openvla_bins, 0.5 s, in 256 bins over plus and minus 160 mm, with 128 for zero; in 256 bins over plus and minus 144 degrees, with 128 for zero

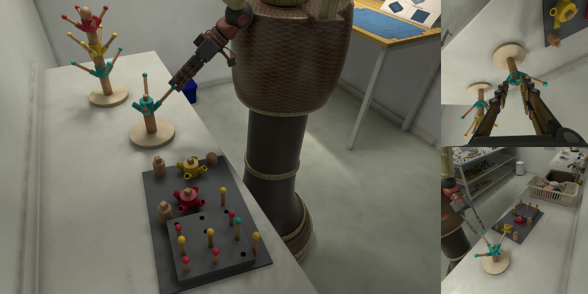R -136 -214 994, -68 62 39, -8 47 -88, 29. Base. Camera 697, -1 -76 -65

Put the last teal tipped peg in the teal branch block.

126 127 52 131 122 115 56 128 128 128
